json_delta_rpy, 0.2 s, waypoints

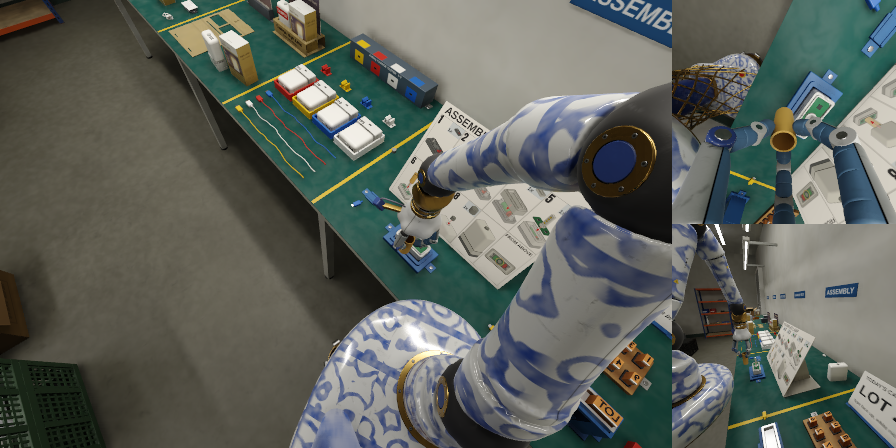R 350 158 138, 0 0 -100, 92 -40 0, 23, tips 0 -20 146, 17 10 146, -17 9 146. Base. Camera -2 180 787, 42 21 -88, 44 -90 0

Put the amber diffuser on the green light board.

{"arm": {"position": {"x": 32.5, "y": -9.4, "z": 35.8}, "rotation": {"roll": 0.2, "pitch": 0.7, "yaw": 0.0}, "grip": 0.06, "thumb": {"thumb_x": 0.0, "thumb_y": 7.8, "thumb_z": -3.0}, "index": {"index_x": -9.9, "index_y": -5.5, "index_z": -4.6}, "middle": {"middle_x": 10.3, "middle_y": -5.1, "middle_z": -4.5}}, "base": {"forward": 0.2, "left": 0.0, "turn_left": 0.0}}
